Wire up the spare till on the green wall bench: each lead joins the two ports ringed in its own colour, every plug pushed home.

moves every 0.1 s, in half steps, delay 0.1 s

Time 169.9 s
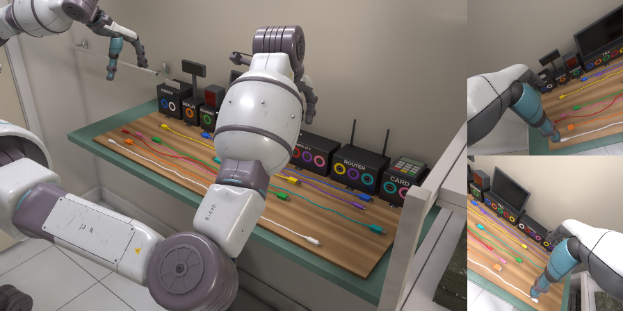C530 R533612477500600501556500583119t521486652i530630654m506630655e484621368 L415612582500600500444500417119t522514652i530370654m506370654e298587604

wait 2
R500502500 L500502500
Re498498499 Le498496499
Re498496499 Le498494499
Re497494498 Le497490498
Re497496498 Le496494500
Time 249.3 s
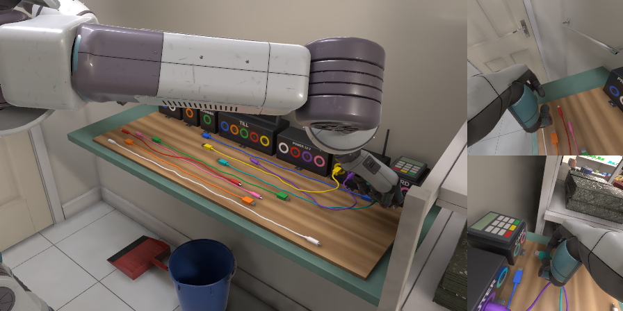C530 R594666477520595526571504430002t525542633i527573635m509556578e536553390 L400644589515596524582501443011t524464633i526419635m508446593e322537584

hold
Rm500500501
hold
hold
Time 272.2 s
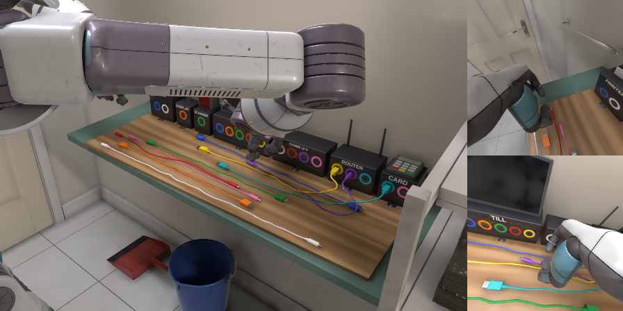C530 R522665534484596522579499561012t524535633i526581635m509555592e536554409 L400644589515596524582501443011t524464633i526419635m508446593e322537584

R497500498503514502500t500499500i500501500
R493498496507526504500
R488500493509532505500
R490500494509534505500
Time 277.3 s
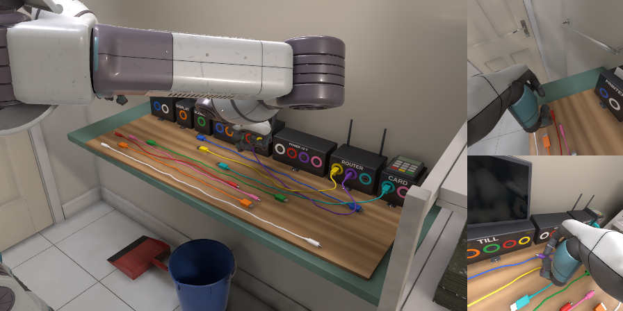C530 R516660534499596527600499506000t523544633i528567636m509556579e533561423 L400644589515596524582501443011t524464633i526419635m508446593e322537584

R532498452497538498500
R535502451497540498500
R535504451497540501500
R536506452497538501500
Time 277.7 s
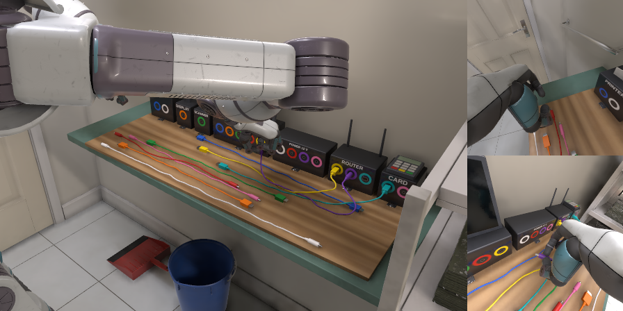C530 R523659525507597525598499479000t523544633i528567636m509556579e533562420 L400644589515596524582501443011t524464633i526419635m508446593e322537584

R537504455497538501500
R537506455497538501500
R538512457497538501500
R540516466496536500500
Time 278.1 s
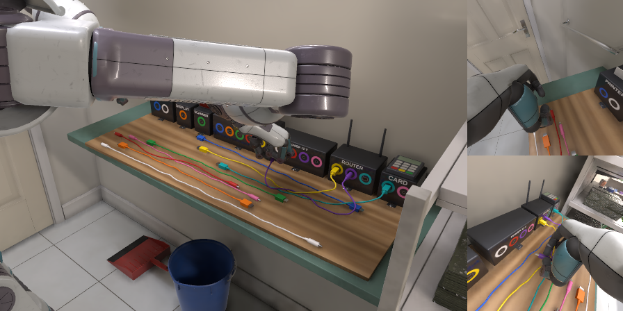C530 R531660515512597521589500453000t523544633i528567636m509556579e533564417 L400644589515596524582501443011t524464633i526419635m508446593e322537584

R539524486496536500500
R534530506498534499500
R519524511500522500500
R507510507
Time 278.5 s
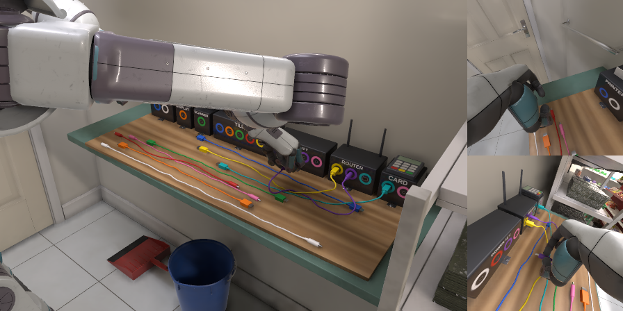C530 R538665513516597517575499433000t523544633i528567636m509556579e532568422 L400644589515596524582501443011t524464633i526419635m508446593e322537584

hold
hold
hold
hold
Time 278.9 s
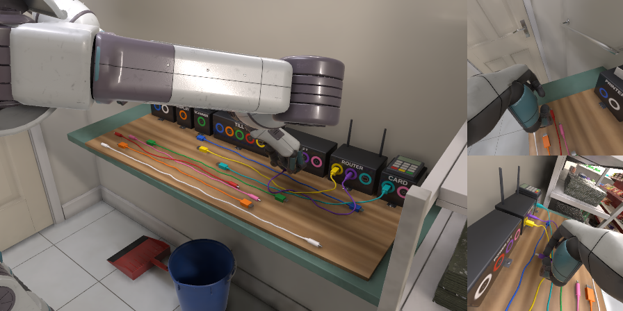C530 R539666513516597516574499432000t523544633i528567636m509556579e532569422 L400644589515596524582501443011t524464633i526419635m508446593e322537584

hold
hold
R512502512501498498500
R524504526502496497500
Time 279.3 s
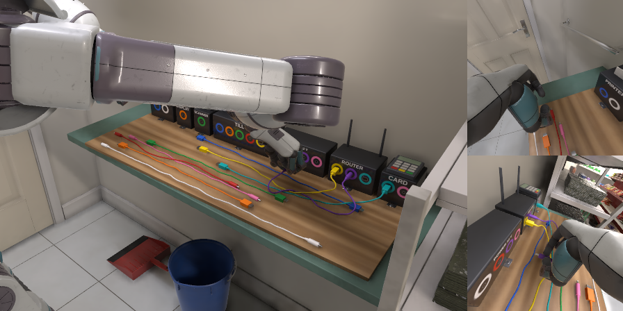C530 R539666513516597516574499433000t523544633i528567636m509556579e531569422 L400645589515596523582501443011t524464633i526419635m508446593e322537584

R532506536502494497500
R531506538504494498500
R529506534504496498500
R523504528504496498500
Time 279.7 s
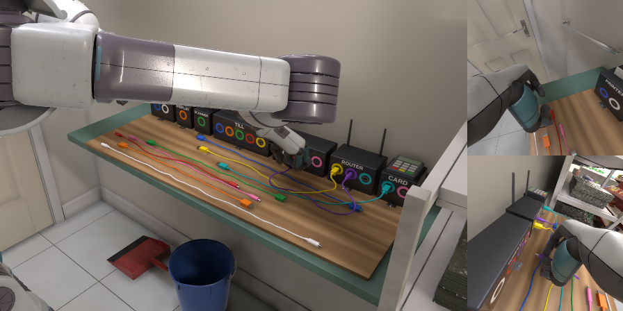C530 R545667520517597518576499435000t523544633i528567636m509556579e530569427 L400645589515596524582501443011t524464633i526419635m508446593e322537584

R518502520
R516500517
R512500514
R509502512
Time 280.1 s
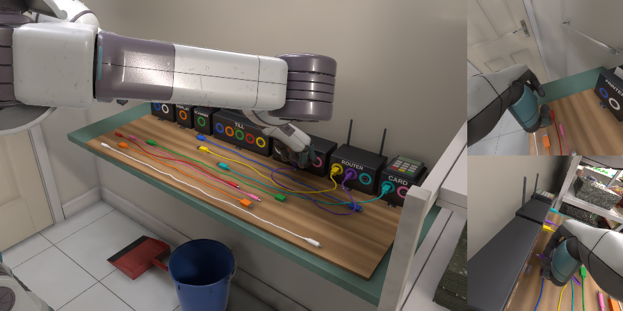C530 R549667525518596520577499436000t523544633i528567636m509556579e530569429 L400644589515596524582501443011t524464633i526419635m508446593e322537584

R507500511e498494511
R509500512
hold
hold
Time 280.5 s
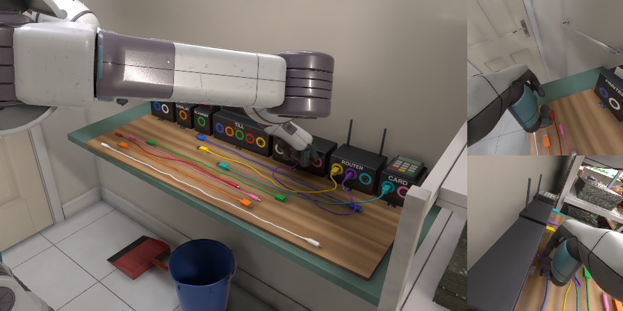C530 R550667527518596520577499436000t523544633i528567636m509556579e529569431 L400644589515596524582501443011t524464633i526419635m508446593e322537584

hold
hold
R510500511t505525486i505477483
R515500518
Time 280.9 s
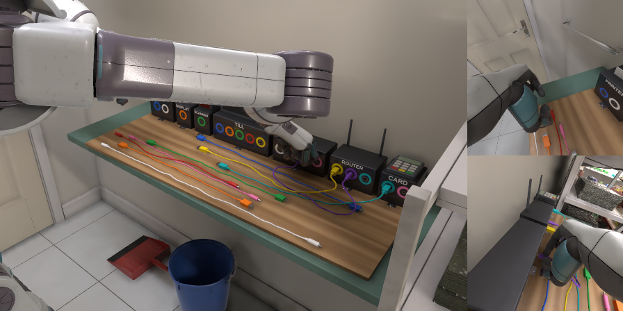C530 R550667527518596520577499436000t523544633i528567636m509556579e529569431 L400644589515596524582501443011t524464633i526419635m508446593e322537584

R516500519t505525485
R515502518
hold
hold
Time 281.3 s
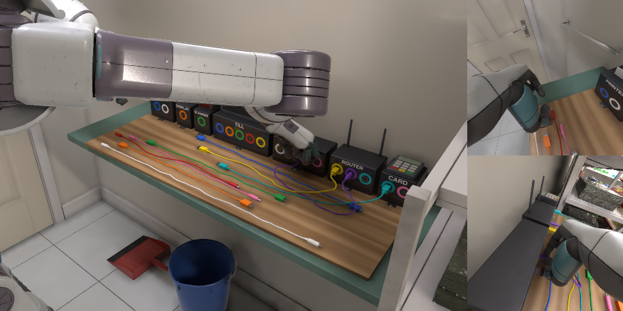C530 R551667528518596520577499436000t521544632i527567636m509556579e529569433 L399644588516596524582501443011t524464633i526419635m508446593e322537584

R507502507
R503502502
R503502502
hold
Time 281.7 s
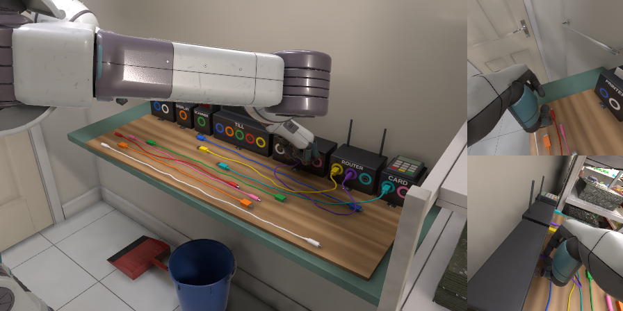C530 R551667528518596520577499436000t521544632i527567636m509556579e529569432 L400644589515596524582501443011t524464633i526419635m508446593e322537584

hold
hold
R500502500t505519490i504481488
R498502499t501507497i501493496
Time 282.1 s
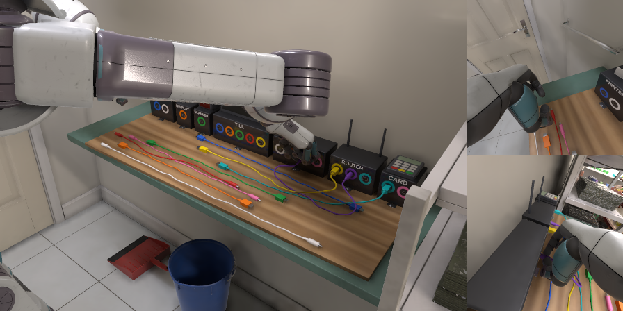C530 R551667528518596520577499436000t522544632i527567636m509556579e529569432 L400644589515596524582501443011t524464633i526419635m508446593e322537584

R497502498t499500500i500501500
R497502498t499499500
R497502498i500501500
R497502498t500499500
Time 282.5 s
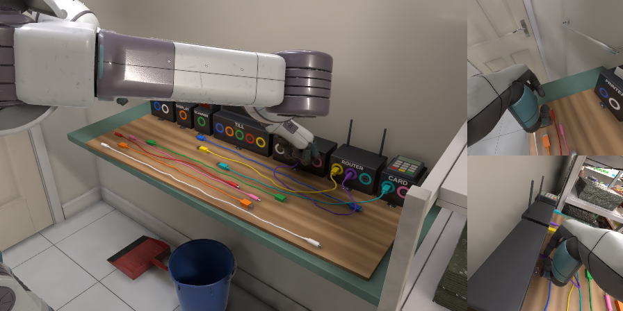C530 R551667528518596520577499436000t522543633i527569636m509556579e529569432 L400645589515596523582501443011t524464633i526419635m508446593e322537584

R498502496t500497500i500503500
R496498495500498500500t501492500i499508499m500499504
R489482487500494500500t501488501i498514498m500500507
R483464478502486501500t502492500i499510499m500500507
